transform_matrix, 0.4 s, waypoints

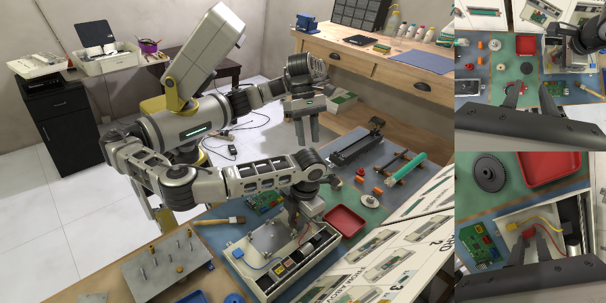R 484 73 884, 0 3 -100, 99 -11 0, 22. L 377 211 1038, 45 -12 -88, -26 -97 0, 36. Base. Camera 741 -373 1503, -61 49 -62, 61 79 1
right matrix: 0.114 0.994 0.002 0.484 0.993 -0.114 0.034 0.073 0.034 -0.002 -0.999 0.884; gripper: 0.022
left matrix: 0.854 -0.256 0.453 0.377 -0.226 -0.967 -0.120 0.211 0.468 0.000 -0.884 1.038; gripper: 0.036
base: 0.000 0.000 0.000

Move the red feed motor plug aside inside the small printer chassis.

right matrix: 0.148 0.989 0.004 0.484 0.988 -0.148 0.034 0.072 0.035 -0.001 -0.999 0.880; gripper: 0.017
left matrix: 0.851 -0.261 0.456 0.377 -0.228 -0.965 -0.128 0.211 0.473 0.005 -0.881 1.038
